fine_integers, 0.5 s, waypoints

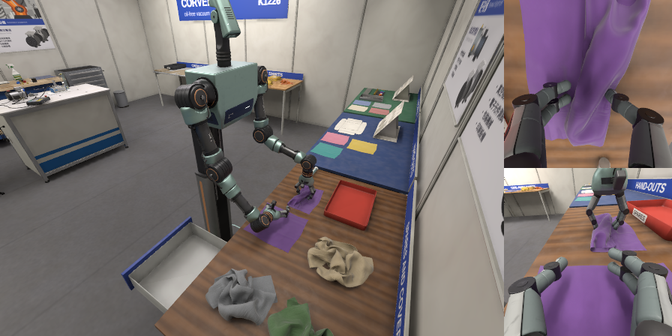R 364 15 850, 0 95 -31, 100 0 0, 60, tips 0 -39 146, 12 37 146, -12 37 146. L 426 218 820, 0 0 -100, -100 0 0, 50, tips 0 34 146, 12 -33 147, -12 -33 147. Base. Camera 744 -845 1716, -46 70 -55, 84 54 -2
36392,1480,84984,-14354,-14385,-10423,5956,0,-3921,14555,1152,3745,14644,-1151,3745,14637,42638,21794,81961,-22258,22163,-28,4976,0,3400,14566,1151,-3273,14668,-1152,-3300,14668,0,0,0

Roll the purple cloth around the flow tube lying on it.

36405,1483,84987,-14351,-14380,-10424,6020,0,-3947,14557,1152,3850,14635,-1152,3719,14629,42621,21794,81953,-22260,22165,-26,3070,0,2345,14574,1152,-2319,14671,-1151,-2363,14672,20,7,-1
